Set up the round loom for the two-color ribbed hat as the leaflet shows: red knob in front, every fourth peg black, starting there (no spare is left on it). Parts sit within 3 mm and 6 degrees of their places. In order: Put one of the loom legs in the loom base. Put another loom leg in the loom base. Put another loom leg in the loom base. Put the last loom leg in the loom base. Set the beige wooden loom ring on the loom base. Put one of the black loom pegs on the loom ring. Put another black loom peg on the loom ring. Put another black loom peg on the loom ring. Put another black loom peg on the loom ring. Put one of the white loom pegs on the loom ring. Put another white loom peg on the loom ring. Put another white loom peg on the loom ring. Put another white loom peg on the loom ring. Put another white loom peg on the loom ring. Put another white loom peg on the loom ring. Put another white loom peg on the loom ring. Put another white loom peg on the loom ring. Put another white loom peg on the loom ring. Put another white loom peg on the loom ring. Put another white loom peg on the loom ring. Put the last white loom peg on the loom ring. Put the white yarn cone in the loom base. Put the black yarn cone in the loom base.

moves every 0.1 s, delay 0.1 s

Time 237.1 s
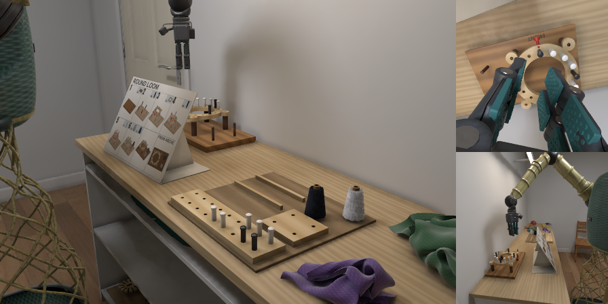C519 R457556669500600501495499600026e427415588

R529505454499515500500
R527505453499515500500
R524506452499515500500e506493479
R523506451500516500500e503492480
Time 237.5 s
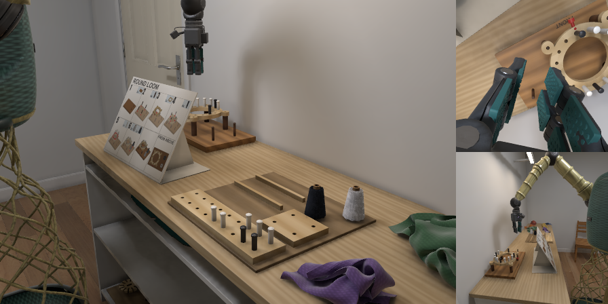C519 R470559648500600500518500598026e432412577

R522506450500516500500e504493479
R520506450499516500500e505494479
R518506449499516500500
R517506449499516499500
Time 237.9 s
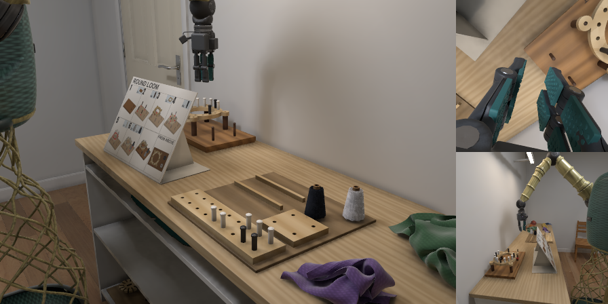C519 R479562626500600501542500591026e434410567

R516506448499516499500
R514506448499515500500
R513506448500515500500
R513507448500516500500
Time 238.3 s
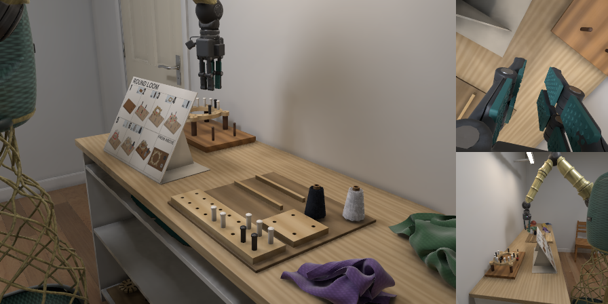C519 R485564603500600501562500578026e437407557

R512506448499516500500e503497482
R513506448499516500500e503498483
R512506448499516500500e505499480
R512506447499516500500
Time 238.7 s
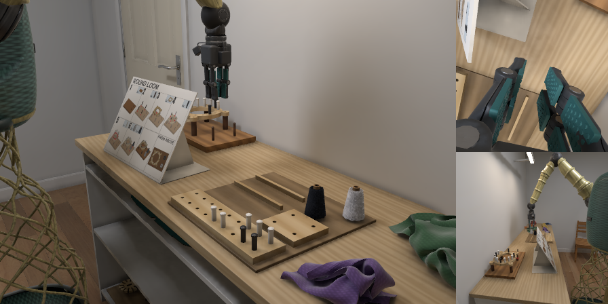C519 R491567580500600501580500561026e439406546

R511506446499516500500
R510506447499516500500
R509506447499516500500
R507506447499515499500
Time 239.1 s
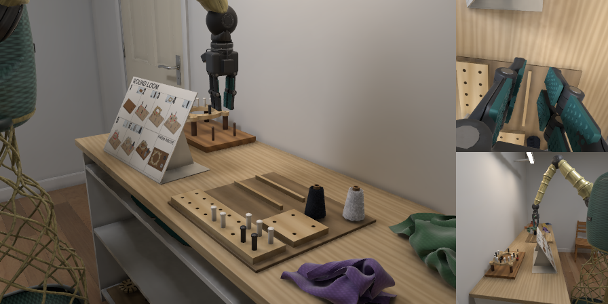C519 R496570556500600501592500539026e442407534

R506506447499516499500
R505506446499516500500
R503506446499516500500
R501506446499515500500e502503476
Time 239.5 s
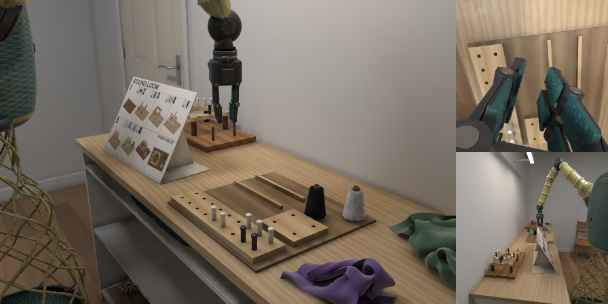C519 R498573532500600500599500516026e444408522

R498506446499515500500e501503476
R496505447500515500500e500503475
R493506447500515500500e499504474
R490509448499514500500e500505473
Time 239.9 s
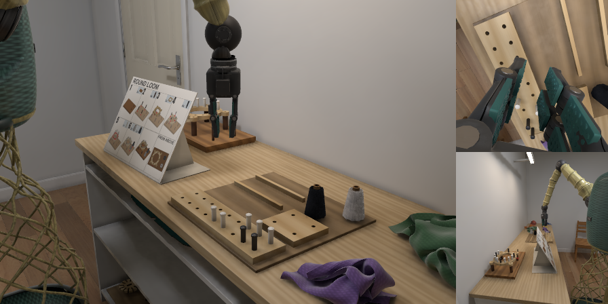C519 R497575508500600501600500493026e444410509

R490517454499513500500
R491529463499510500500
R494537475499507500500
R497539486499504500500
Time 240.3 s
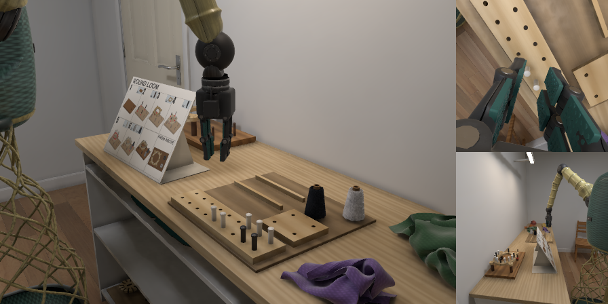C519 R492585490500600501597500476026e447415497

R498536493499502500500
R498531497
R498526500
R499521500
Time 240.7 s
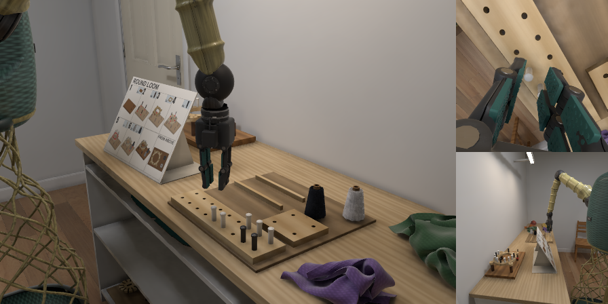C519 R492601487499600500596501473026e456427493

R499516501500500499500
R499511501
R499506500
hold
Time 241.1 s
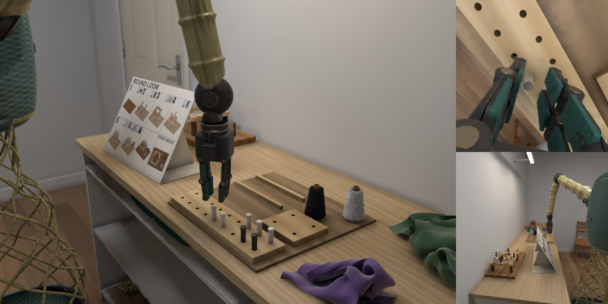C519 R492608487500600500596500473026e460434492

hold
hold
hold
R500505501
R499511501
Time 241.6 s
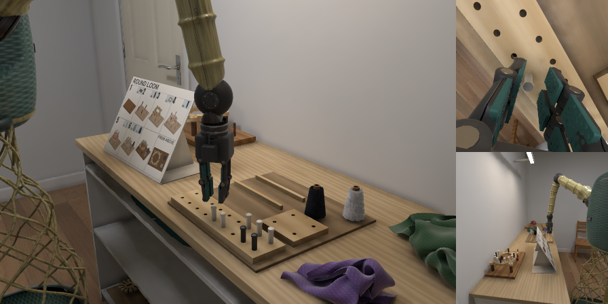C519 R492608487500600500596500473026e460434492

R499513500
R500511500
R500506500
hold
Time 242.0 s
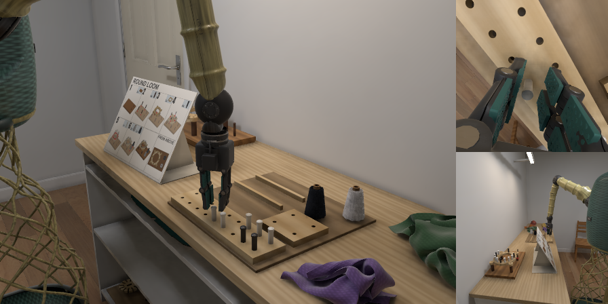C519 R492614487500600500596500473026e463439492

hold
R499499501500500500481
hold
hold
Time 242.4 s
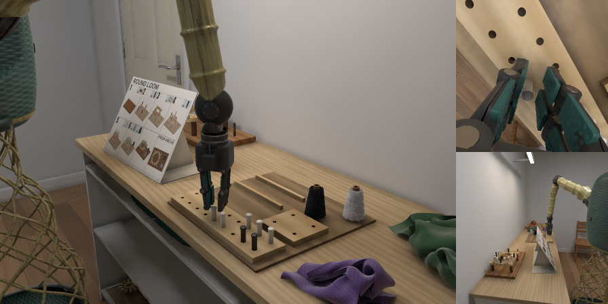C519 R492613487500600500596500473014e463439491

hold
R499498500
R499493500
R500486500
R500478502
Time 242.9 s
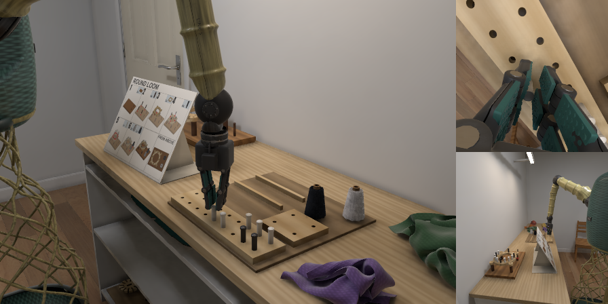C519 R492612487500600500596500473013e462438491

R500472505500501500500
R504465514500503500500
R508462524500505500500
R512472537499507501500
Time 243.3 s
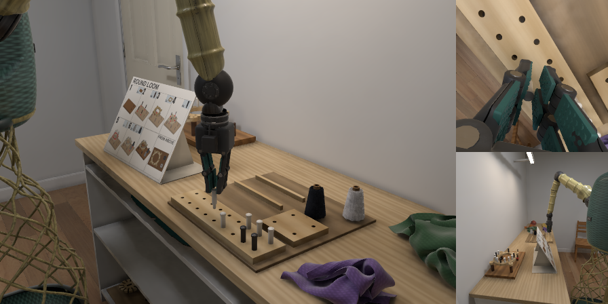C519 R493601489501600500596499471013e457428494

R513484547500509501500e501490548
R513492552500510500500e503495550
R511493553500510500500
R508492553501510500500
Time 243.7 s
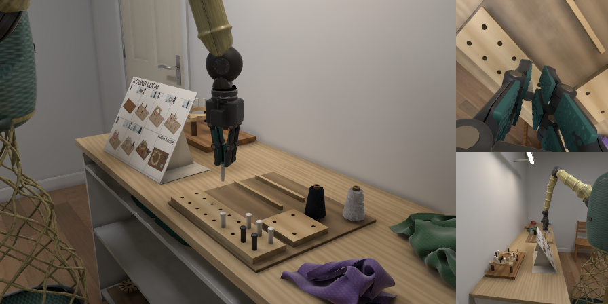C519 R498592508500600499591500459013e456422514

R504492553501511500500
R502492553500511500500
R501493554500511500500
R499493554501511500500
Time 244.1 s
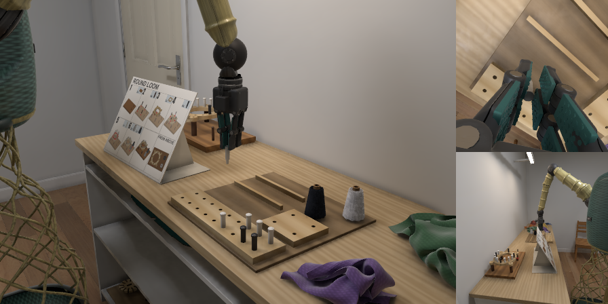C519 R501589531500600499583500444013e455421535

R497492553501511500500
R496491552500511500500
R495492553500511500500
R493493554501511500500e481499545
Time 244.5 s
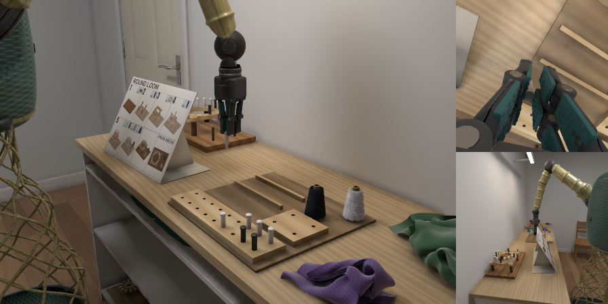C519 R501586554500600499572500431013e449419555

R492493553501511500500e479500545
R491492552500511500500
R491492552500511500500
R491492553501511500500
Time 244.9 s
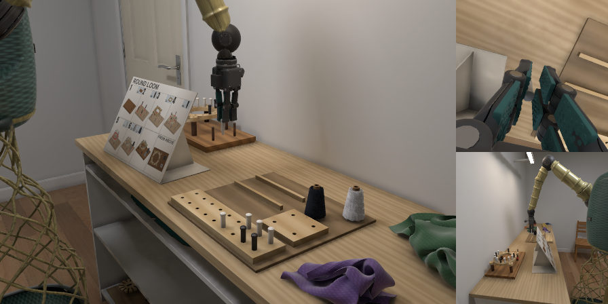C519 R498583578500600499560500420013e440419576

R491493552501511500500
R490493552500510500500
R488492551500510500500
R487492552501511500500e469507536
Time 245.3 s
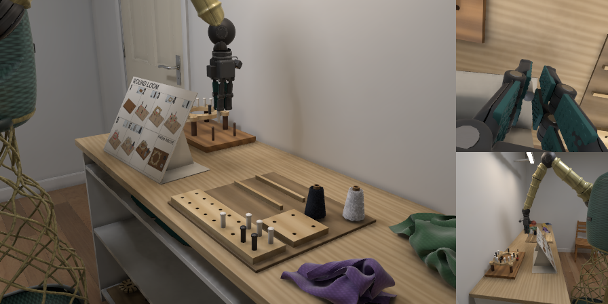C519 R494580601500600499545499411013e428421594

R486492551501511500500e472506530
R485493551500511500500e482501516
R484493550500511500500e489498506
R482493549501511500500e492498503
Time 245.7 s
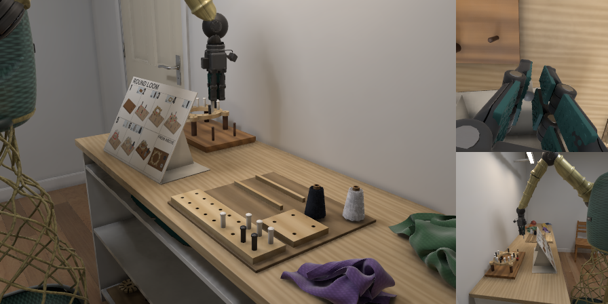C519 R488576624500600499530499404013e417423607

R480493549501511500500e493498503
R477492549501511500500e493498503
R475492548501510500500e493498503
R472493545501510501500e494499503
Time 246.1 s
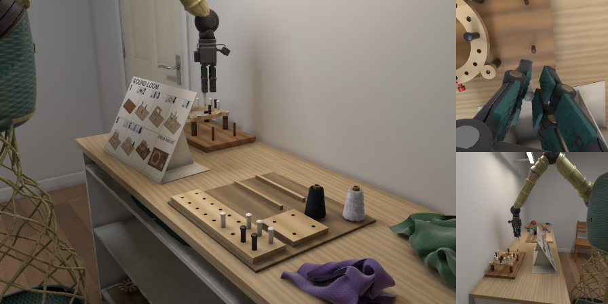C519 R479573646500600499513499401013e412423609

R471496542500510501500e496500503
R471507539500509500500e502506504
R474517534501508500500e508512506
R484522521501505500500e514514504
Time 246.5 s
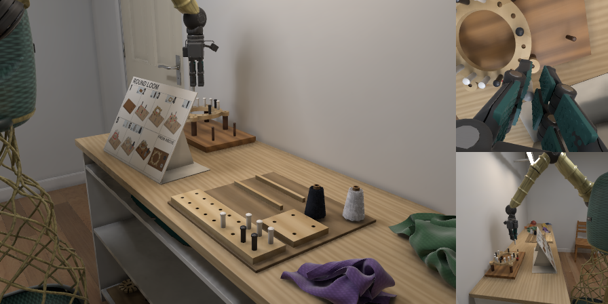C519 R467573664500600499499499400013e410424612

R494521508e517513500
R498512501e512508498
R499504500
hold
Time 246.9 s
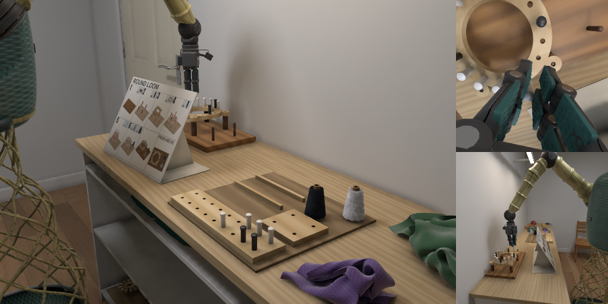C519 R463581670500600500494500400013e415429613

hold
R500510499
R501521499
R500524499
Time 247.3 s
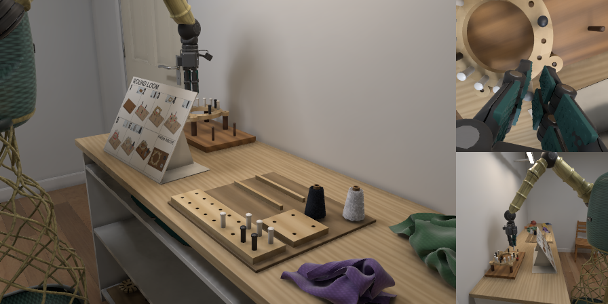C519 R462582670500600500494500400013e416430613

R500520500
R499514500
R499510499
R500508499
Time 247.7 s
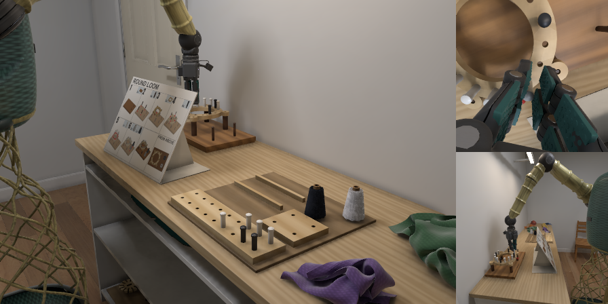C519 R462591670500600500494500400013e418436616

R500508500
R500505500
hold
hold
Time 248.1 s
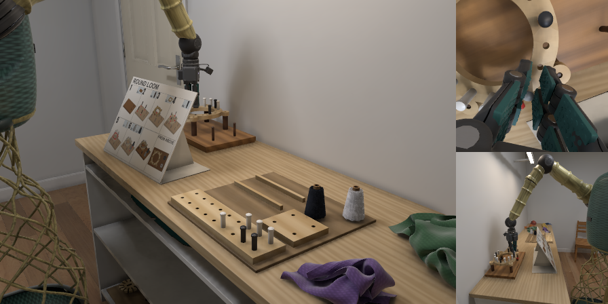C519 R463594670500600500494500400013e419438617

hold
hold
R500500500500501500510
R500500500500501500507
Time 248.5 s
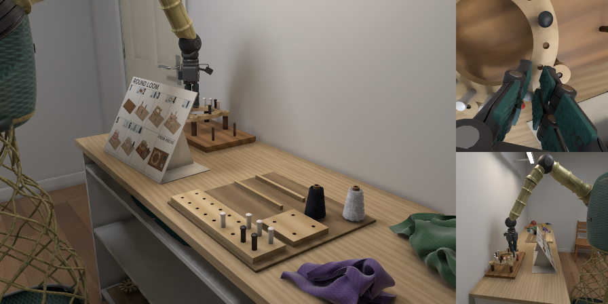C519 R463594670500600500494500400013e419438617

hold
hold
R500495500
R500485500
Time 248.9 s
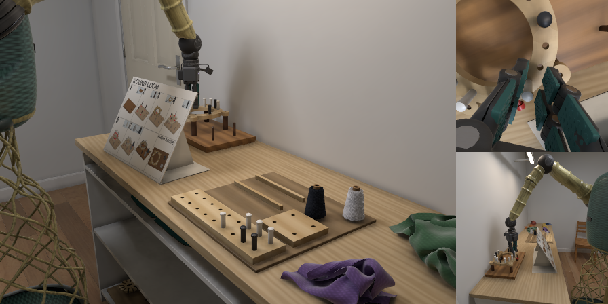C519 R463594670500600500493500400020e419438617

R501472495
R505462486
R511464474500500500506
R516476461
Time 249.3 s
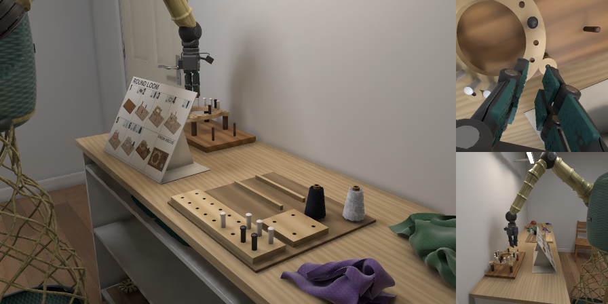C519 R464581666501600500493500400020e417430612

R520489454
R521497451
R521500450
R521500450
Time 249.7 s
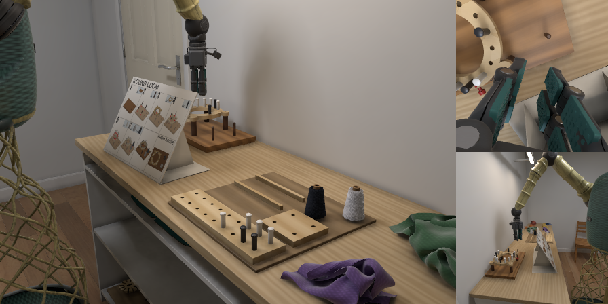C519 R473577646500600500493500400026e422421599

R521500450
R521500450499501500500
R520500450e520494467
R520500450e521495465
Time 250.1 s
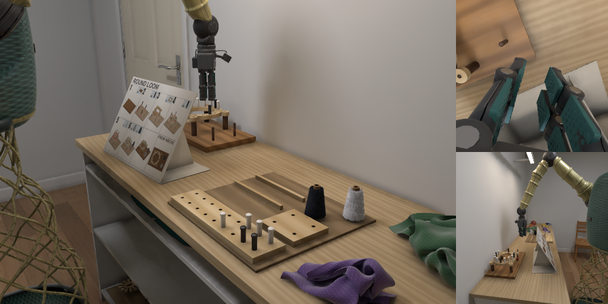C519 R482577623500600500493500400026e431417586

R519500449e518495467
R518500448e515496468
R516500448
R515500449500501500500
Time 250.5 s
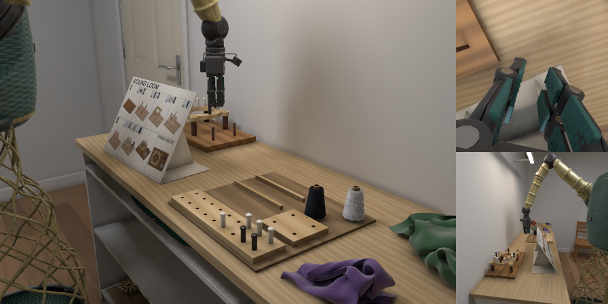C519 R490577601500600500493500400026e439415570

R514500448
R513500447
R512500447
R510500447
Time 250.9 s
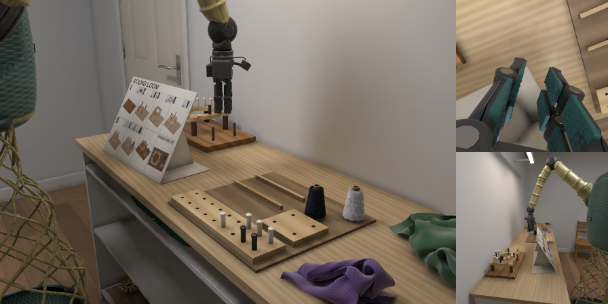C519 R496577577500600501492501400026e445414553

R509500447
R508500447
R506500447499501500500
R504500446
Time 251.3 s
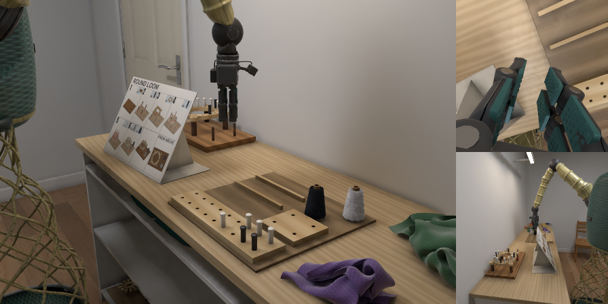C519 R499578554500600501492501400026e448413536

R503500446
R502500446
R501500446
R501500446e497500461
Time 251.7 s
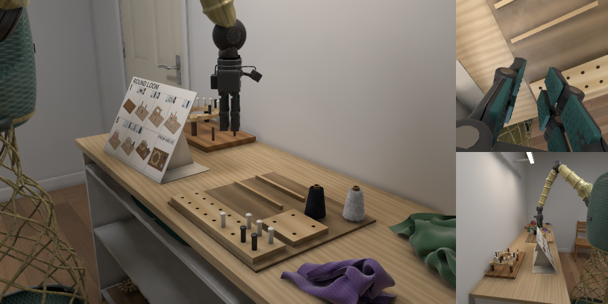C519 R500578530500600501491501400026e448413519

R500499446e495501460
R500499446499501500500e494502462
R500500447
R500501449
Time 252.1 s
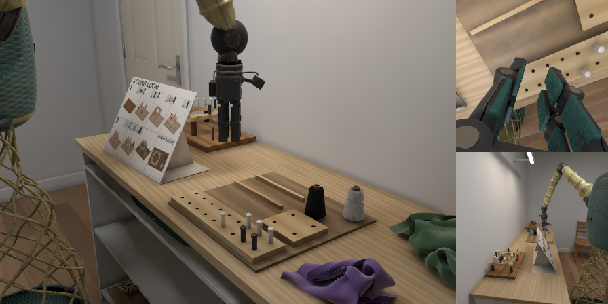C519 R500578506500600501490501400026e446413500

R500504451
R500508455
R500515461
R500522468
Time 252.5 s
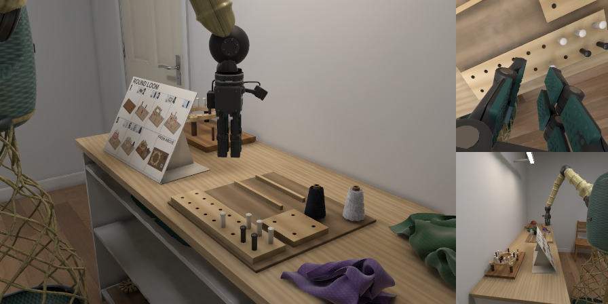C519 R500580485500600501490501400026e443417485

R499527476
R500528485
R500528491
R499526495
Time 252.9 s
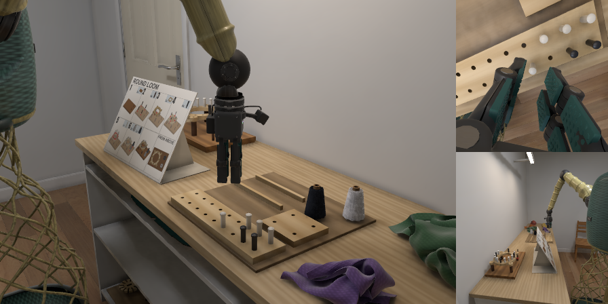C519 R500593475499600500490500400026e448425477

R499523499
R499520500
R499517500
R499514501
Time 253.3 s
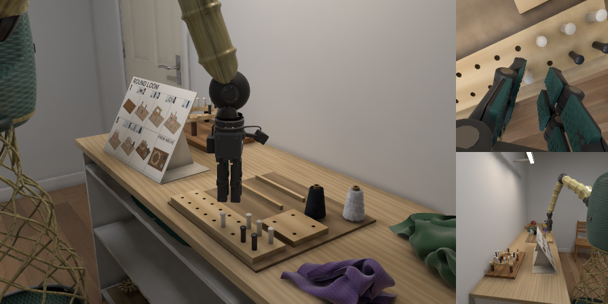C519 R500603474499600500490500400026e454434476

R500511501
R499508500
R499504500
hold
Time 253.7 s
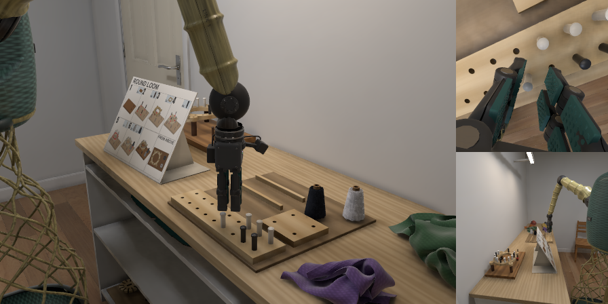C519 R500608474500600500490500400026e456438476

hold
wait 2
R499506501
R499511501
R500513500
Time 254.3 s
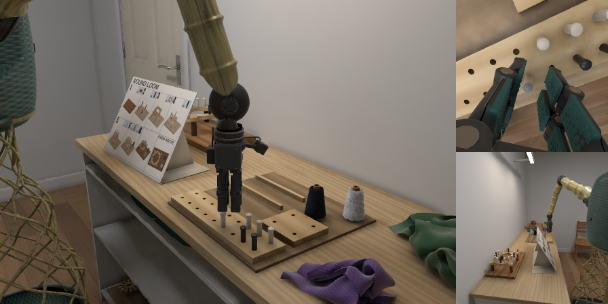C519 R500609474500600500490500400026e457439477

R500510500
R499505500
R499501501
hold
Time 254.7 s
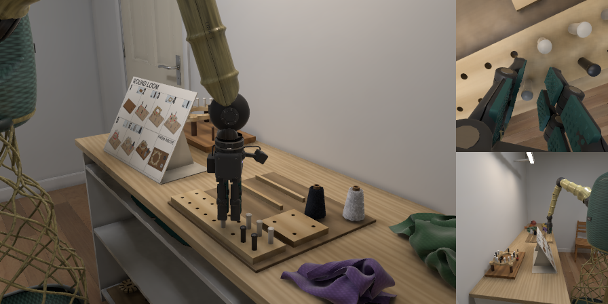C519 R500613474499600500490500400026e459443476

R499499501500501500481
hold
hold
hold
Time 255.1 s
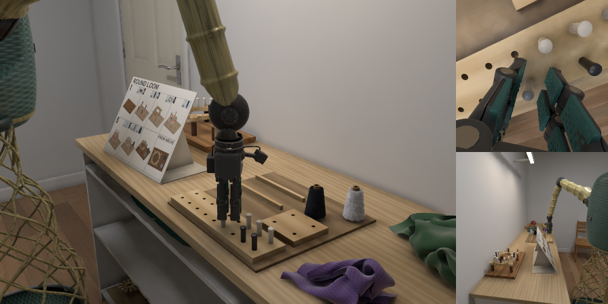C519 R500613474499600500489500401026e459443477

hold
hold
hold
hold
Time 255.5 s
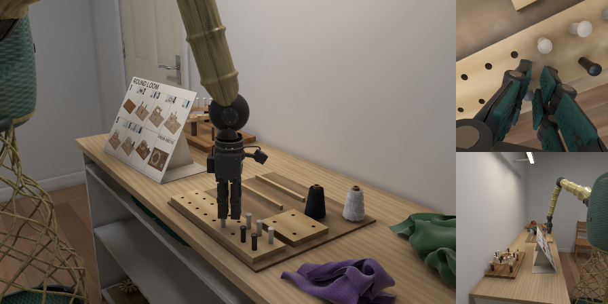C519 R500613474499600500489500401013e459443476

R500496500
R500489501
R500481502
R500474504e488480500
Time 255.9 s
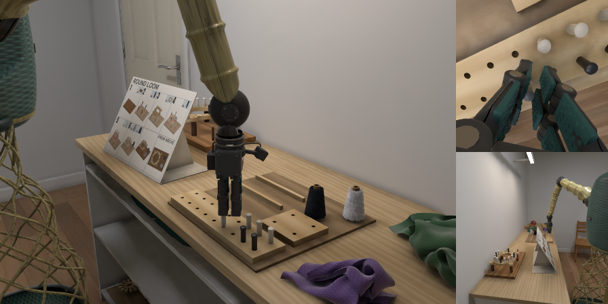C519 R500610474500600500489500401013e458441477

R503471515e489478507
R508473531e495479521
R512479544
R512486552
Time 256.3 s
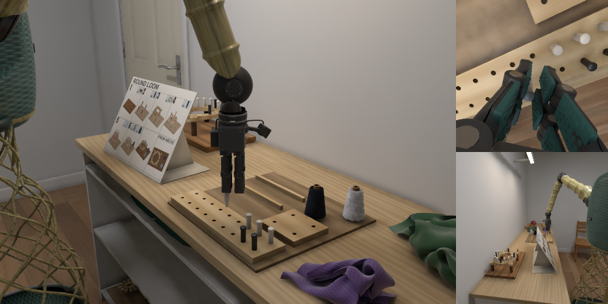C519 R503599483500600500489500401013e455432481

R510490554
R509491553
R507492553
R505492554
